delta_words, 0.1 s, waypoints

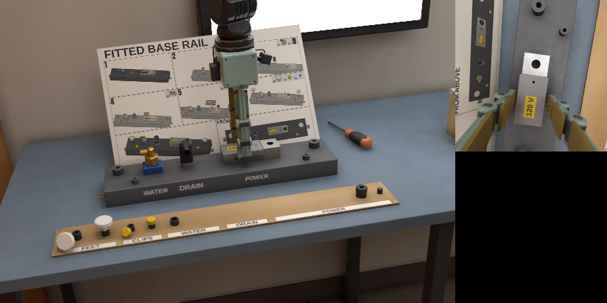R -5 584 1225, 1 100 0, 17 0 -99, 65. Base. Camera 677, -3 45 89, 100 6 0

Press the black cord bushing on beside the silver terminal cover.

R right 66 up 32 near 36 cw 11 close 25 B500500500
